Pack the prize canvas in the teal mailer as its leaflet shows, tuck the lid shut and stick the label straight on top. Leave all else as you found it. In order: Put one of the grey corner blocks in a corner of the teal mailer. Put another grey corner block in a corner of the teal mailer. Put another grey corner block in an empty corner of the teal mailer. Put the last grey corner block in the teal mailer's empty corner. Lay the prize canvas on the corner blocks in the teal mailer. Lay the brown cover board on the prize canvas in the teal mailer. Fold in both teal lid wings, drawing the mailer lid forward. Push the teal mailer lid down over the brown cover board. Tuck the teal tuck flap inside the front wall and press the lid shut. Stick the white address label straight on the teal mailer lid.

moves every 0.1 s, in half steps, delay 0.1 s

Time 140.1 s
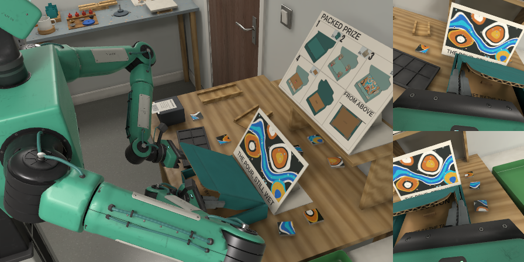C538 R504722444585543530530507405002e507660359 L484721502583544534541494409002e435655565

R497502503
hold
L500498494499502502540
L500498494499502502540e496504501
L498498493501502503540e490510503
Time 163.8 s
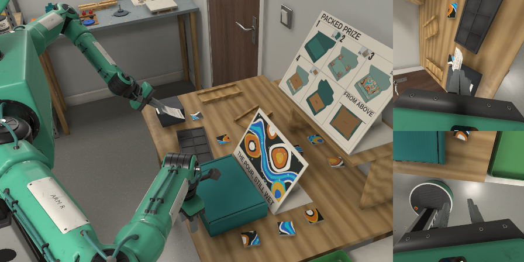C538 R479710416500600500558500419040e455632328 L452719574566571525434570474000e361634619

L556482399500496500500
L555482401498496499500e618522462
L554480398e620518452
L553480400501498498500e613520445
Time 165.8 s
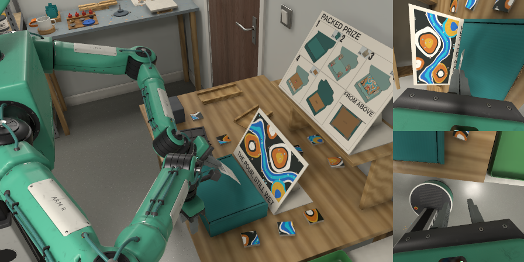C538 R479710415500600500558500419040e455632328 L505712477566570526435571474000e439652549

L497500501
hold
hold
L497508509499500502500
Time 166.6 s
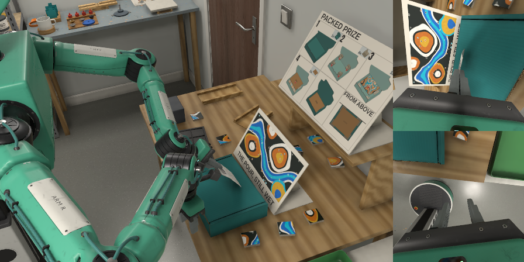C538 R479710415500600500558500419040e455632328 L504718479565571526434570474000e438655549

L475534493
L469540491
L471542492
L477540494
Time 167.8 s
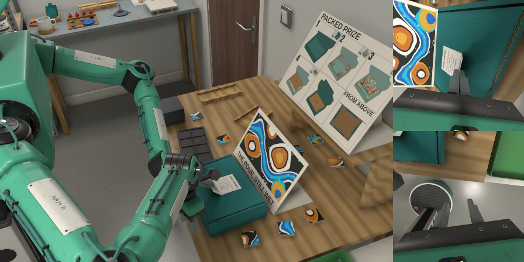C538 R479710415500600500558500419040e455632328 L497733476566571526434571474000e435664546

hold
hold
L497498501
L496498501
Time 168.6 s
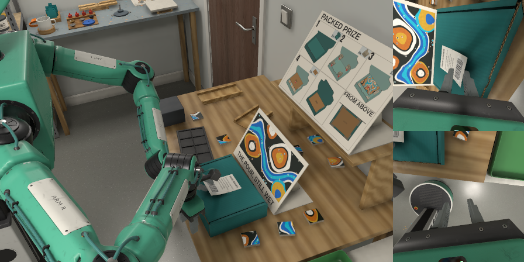C538 R479710415500600500558500419040e455632328 L493731474563573525432568473022e435663546

L494466500486500539500
L517462511482500549500
L538474518478500556500
L544490518478500554500
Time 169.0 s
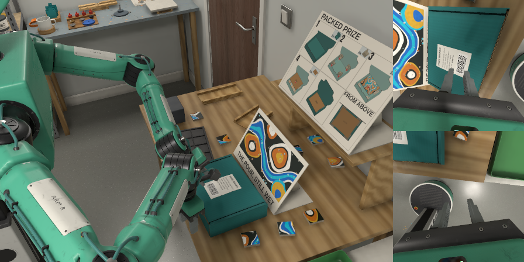C538 R479710415500600500558500419040e455632328 L496725476535592515414538466022e437658550

L530498511485500535500
hold
hold
L495496502
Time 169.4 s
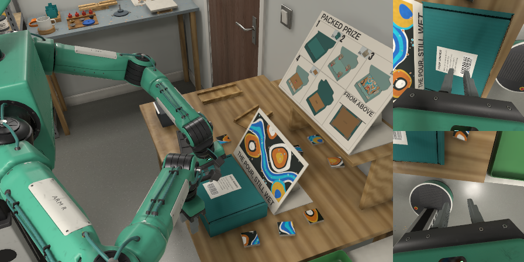C538 R479710415500600500558500419040e455632328 L500725477520598508409522464022e437657548

hold
hold
L501500504
hold
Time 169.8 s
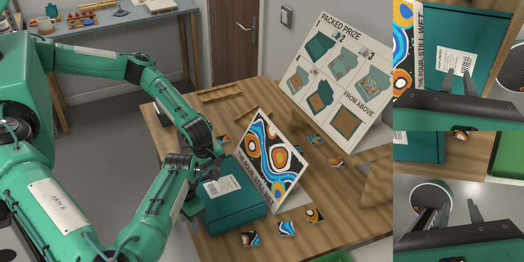C538 R479710415500600500558500419040e455632328 L500725477521597508409522464022e437657549

hold
L497498503
hold
hold
L515516505493500519540
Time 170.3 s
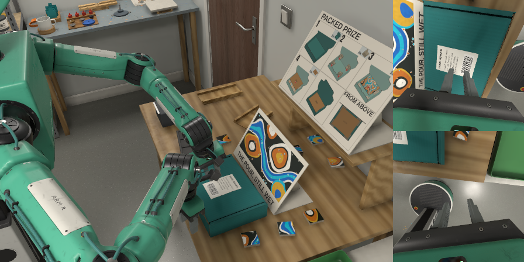C538 R479710415500600500559500419040e455632328 L500725478521597509409522464022e437657549

L530536511486500533540
L526548510487500529540
L513550505491500518534
L502544501
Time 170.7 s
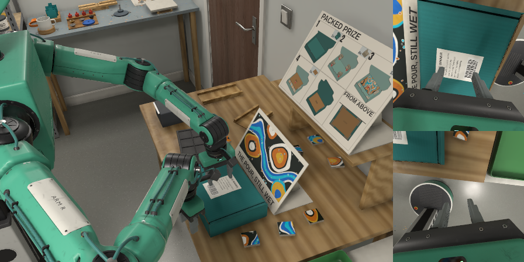C538 R479710415500600500558500419040e455632328 L505732479504600502407504463062e438660543

L497534501499498502500
L496518501
L496516501
hold
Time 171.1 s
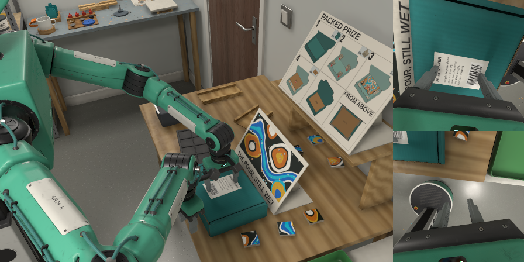C538 R479710415501600500559500419040e455632328 L506737479501600500407501462090e437663539

hold
hold
hold
L496514501499500502460
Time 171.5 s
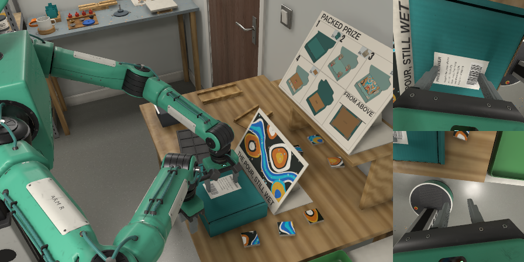C538 R479710415500600500559500419040e455632329 L506737479501600500407501462090e437663539

L496514501499500502460
L497514503499500502460
L495514502499500502460
L493514502499500502468
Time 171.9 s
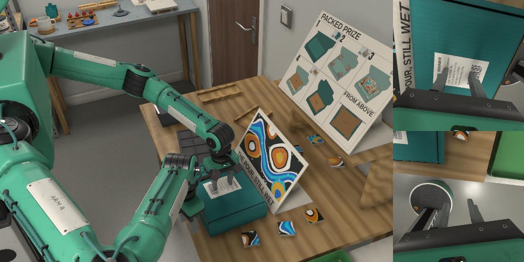C538 R479710415500600500558500419040e455632329 L506737479501600500407501462034e437663538

hold
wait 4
L493508502
L493496502
L493490502
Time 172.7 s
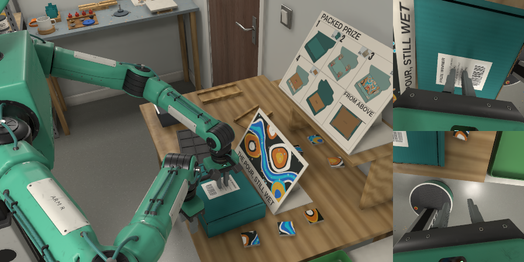C538 R479710415500600500558500419040e455632328 L506737479501600500407501462014e437663539

hold
hold
hold
hold
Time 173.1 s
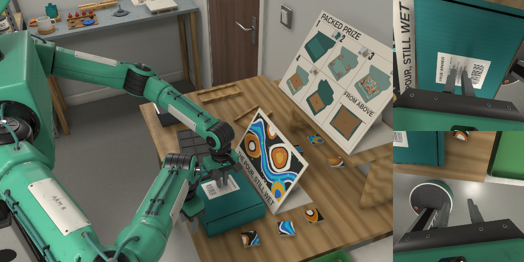C538 R479710415500600500558500419040e455632328 L506736479500600500407500462013e437663539

L497498501
hold
L496496501
hold
hold
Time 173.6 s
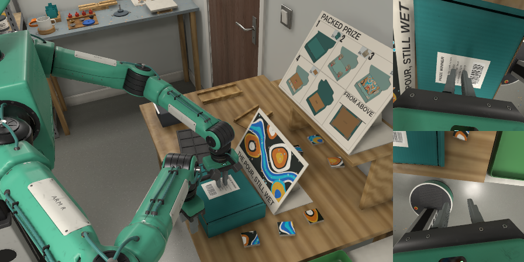C538 R479710415500600500558500419040e455632328 L506736479500600500407500462013e437663539

hold
L494496511500500500540e498492510
L490492522500500500540
L487496529500500500540
L485504529498500499540
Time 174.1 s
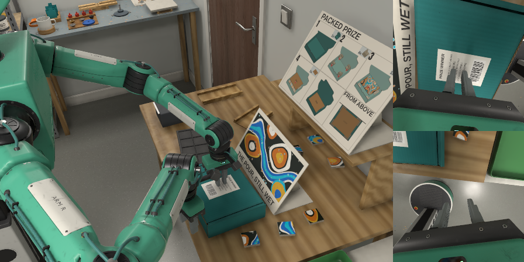C538 R479710415500600500558500419040e455632328 L505735482500600500407500462013e437662544

L489516517498502499540
L495522507500500500540
L498514499500500500533
L497514501
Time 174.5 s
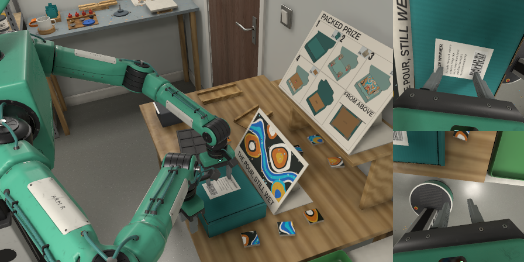C538 R479710415500600500559500419040e455632328 L503737484501600500407501463087e436663545

hold
hold
hold
hold
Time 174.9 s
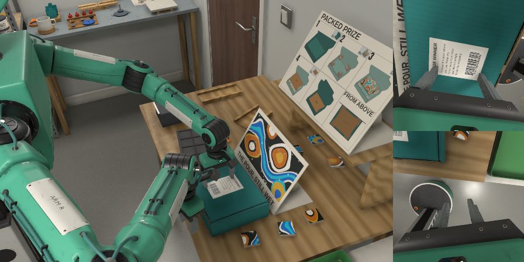C538 R479710415500600500559500419040e455632329 L503737484501600500407501463090e436663546

L499514504499500502460
L499514504499500502460
L499514504499500502460
L495514502499500502460
R497498501 L494514500499500502463
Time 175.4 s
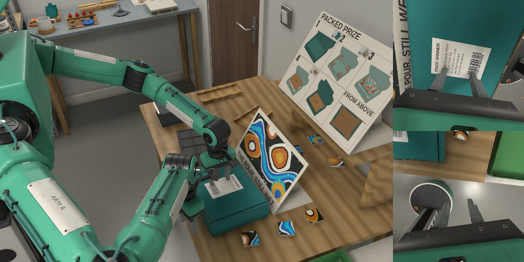C538 R479710415500600500559500419040e455632329 L504737485501600500407501463031e436663545

hold
hold
hold
hold
hold
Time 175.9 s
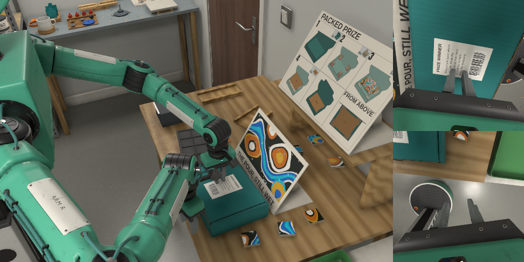C538 R479710415500600500558500419040e455632329 L504737485501600500407501463015e436663545

L492508499
L492496499
L492490499
hold
hold
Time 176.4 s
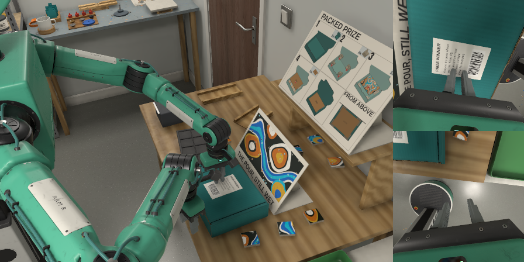C538 R479710415500600500558500419040e455632328 L504737485500600500407500463013e436663546

hold
hold
L507494475500500500540
L518490451500500500540
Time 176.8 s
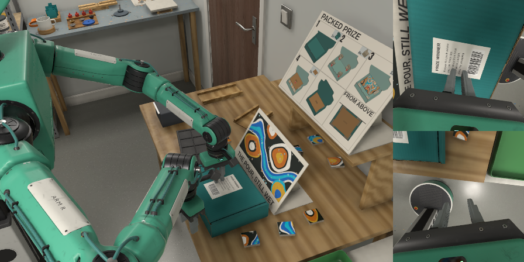C538 R479710415500600500558500419040e455632328 L504736484500600500407500462015e436663546

L522494438500500500540
L520504444500500500540
L510516465501500498524
L502522490
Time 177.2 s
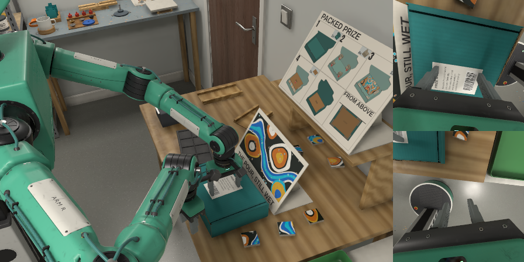C538 R479710415500600500558500419040e455632328 L509737472500600500407500463090e439662530

L497516503
hold
hold
L497514503499500502460
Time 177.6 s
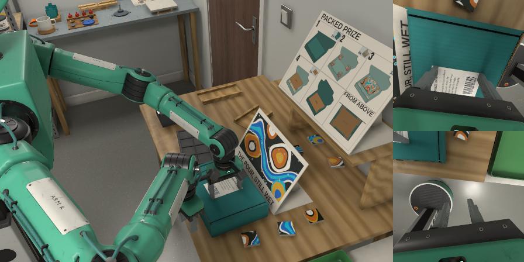C538 R479710415500600500559500419040e455632329 L509737471501600500407501462089e439663529

L497514503499500502460
L495514502499500502460
L491516501499500502460
L490516503499500502474
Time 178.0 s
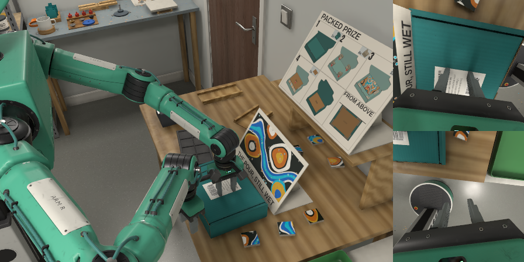C538 R479710415500600500558500419040e455632329 L509737471501600501407501462018e439662529

L494516504
hold
hold
L496512505
L496502505e499496502
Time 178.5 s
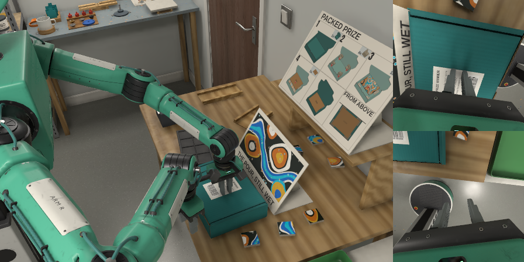C538 R479710415500600500558500419040e455632329 L509737471500600500407501462014e439663529

L496492505e506488502
L494490504e503492503
L495490502e501498498
hold
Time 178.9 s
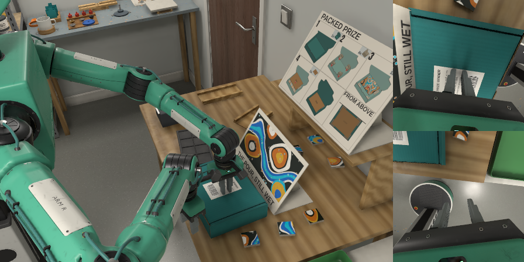C538 R480710415500600500559500419040e455632328 L509737472500600500407500462013e439661531

hold
L494468498498502499540
L491438497498502499540
L481410495500500500540
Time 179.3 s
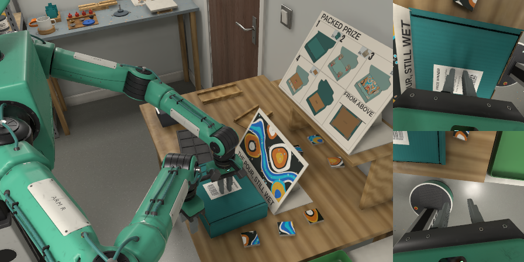C538 R479710415500600500558500419040e455632328 L508732471500600500407500463038e440659533

L467400492500500500540
L456394486500500500525e510456531
L449396484
L444412480
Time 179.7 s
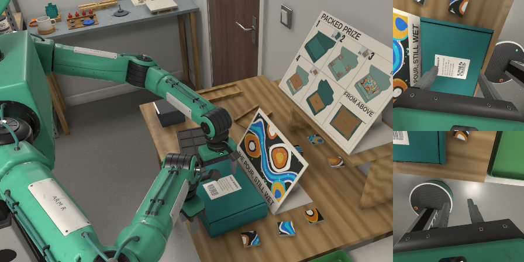C538 R479710415500600500559500419040e455632328 L503714469501600500407500463090e441653540

L443428481
L456454486
L471476492
L484490496
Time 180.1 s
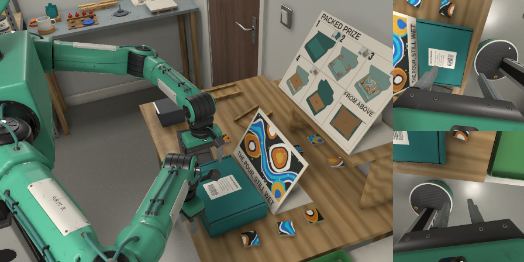C538 R479710415500600500558500419040e455632328 L492698465500600500407500463090e442648544

hold
hold
hold
hold
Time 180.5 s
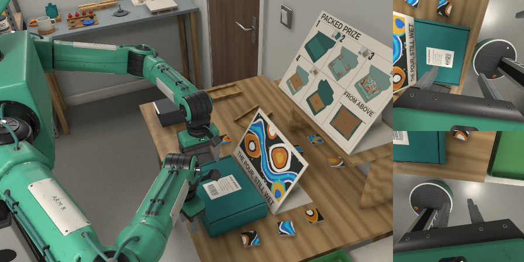C538 R479710415500600500558500419040e455632328 L491698464500600500407500463090e442647544

hold
hold
hold
hold
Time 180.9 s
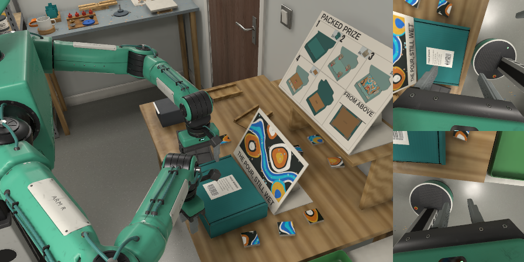C538 R479710415500600500559500419040e455632328 L491698464500600500407500463090e442647544

hold
hold
hold
hold
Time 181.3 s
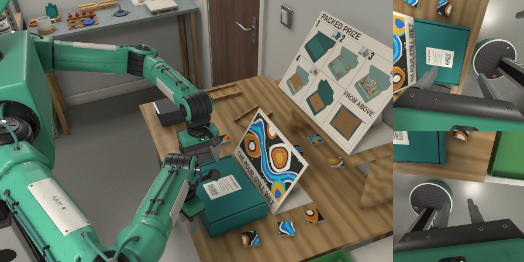C538 R479710415500600500559500419040e455632328 L491698464500600500407500463090e442648544

done
